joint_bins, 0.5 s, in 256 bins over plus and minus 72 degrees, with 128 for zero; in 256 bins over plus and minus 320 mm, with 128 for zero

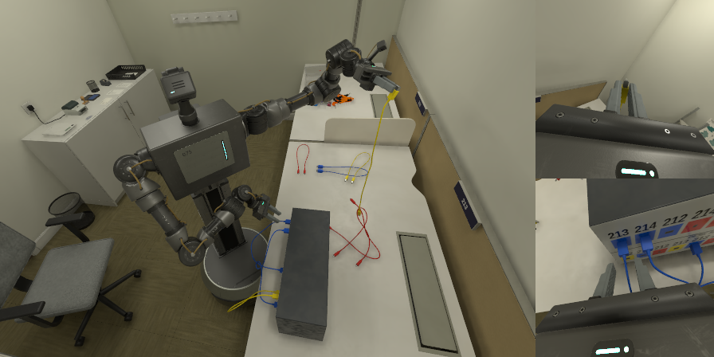R joints 39 -3 -94 113 -15 -83 -107, 309 191 167, 49 53 -69, 74 -67 0, 34. L joints 89 90 -30 112 -60 -2 -51, 487 532 751, 99 -15 -5, -13 -93 34, 13. Torso joints 811. Base. Camera 924 -139 1127, -63 31 -71, 52 85 -9

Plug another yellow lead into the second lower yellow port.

128 128 128 128 128 128 128 78 131 125 131 127 122 127 125 1 128 128 128 128
